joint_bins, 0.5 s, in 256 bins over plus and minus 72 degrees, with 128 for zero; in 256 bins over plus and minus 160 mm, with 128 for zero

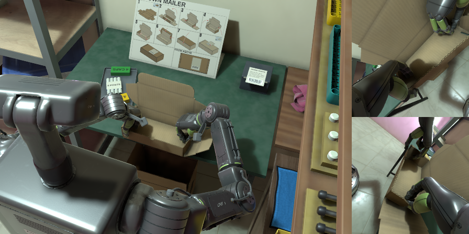R joints 44 27 -40 80 72 -76 -52, 522 -118 856, 4 -1 -100, 17 98 0, 0, tips 15 38 124, 24 51 125, 6 53 125, -10 42 58, -22 40 54. L joints 41 22 -52 108 20 -99 45, 469 84 880, -12 12 -99, -99 10 13, 39, tips 15 -23 124, 23 -77 126, 8 -76 125, -10 -41 61, -21 -40 55. Torso joints 448. Base. Camera -257 -344 1889, 63 22 -75, 35 -94 2

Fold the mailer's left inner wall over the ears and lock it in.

129 128 128 129 128 128 128 0 129 128 128 128 128 128 128 128 128 128 128 129 128 128 129 127 127 128 129 122 124 135 98 128 131 128 128 131 128 128 127 128 128 129 132 128 129 131 128 128 128 128
